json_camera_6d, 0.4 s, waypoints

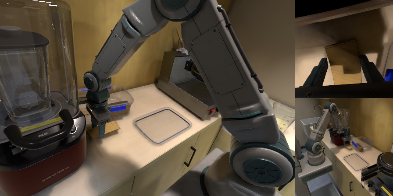R -199 128 644, -16 85 51, -61 -49 63, 61. Camera 504, 16 -85 -51
{"arm": {"position": [-0.199, 0.128, 0.644], "rotation": [-0.779, 0.212, -0.590, -0.607, -0.489, 0.626], "gripper": 0.061}}

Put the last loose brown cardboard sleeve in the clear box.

{"arm": {"position": [-0.202, 0.044, 0.629], "rotation": [-0.775, 0.212, -0.595, -0.611, -0.491, 0.621], "gripper": 0.058}}
